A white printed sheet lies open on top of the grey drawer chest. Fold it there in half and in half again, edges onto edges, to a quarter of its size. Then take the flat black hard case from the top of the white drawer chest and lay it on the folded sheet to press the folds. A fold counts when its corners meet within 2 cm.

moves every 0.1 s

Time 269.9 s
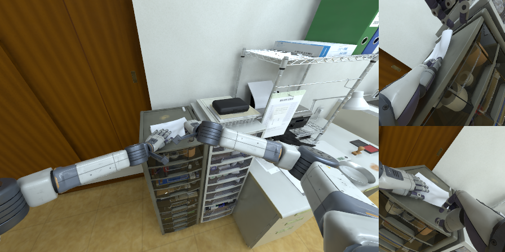C536 R497604369488594532468466588007t515531624i515562626m507544575r490541566l478540560e591585315 L461629374499592540468537413030t556396575i527356596m504347602r483355597l460376584e392577280 E485536

Li499503503m500501502
Li499503504
Rt505503500i500506501m500500501
Rt530516496i500529500m499502518r500497507l500500501 Lm500501501
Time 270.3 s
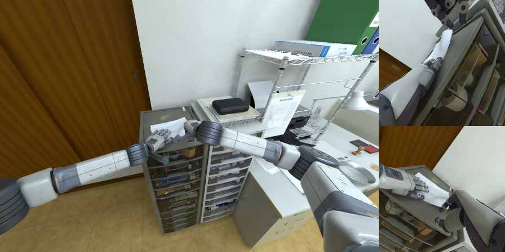C536 R497604370488594532468466588007t516531624i515563626m507544575r490541566l478540560e591585315 L461629374499592540468537413030t555396575i527356596m504347603r483355597l460376584e392577280 E485536

Rt547533483i503556491m496535548r498509535l500499515
Rt544549467i509564478m494588540r493552554l492524541
Rt518555457i510548476m499604507r493597530l481568535
Rt491545463i508525482m502576480r494594496l481581509 Li500504504
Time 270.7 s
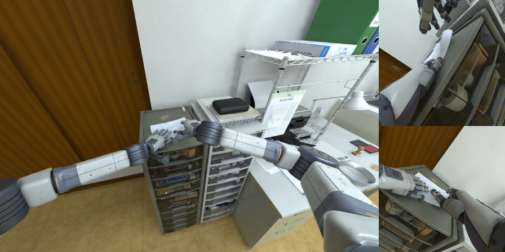C536 R497604370488594532468466588033t570588586i524634606m502636616r483610620l466581605e591585315 L461629374499592540468538413030t555396575i527356596m504347603r483355597l460376584e392577280 E485536

Rt487525480l485558487 Lt503502501
Rt491508495i502507493m501509492l497523484 Lm501500500
Rt497501500r500506495l501506494
R500510500501500500500t498501500l502504495
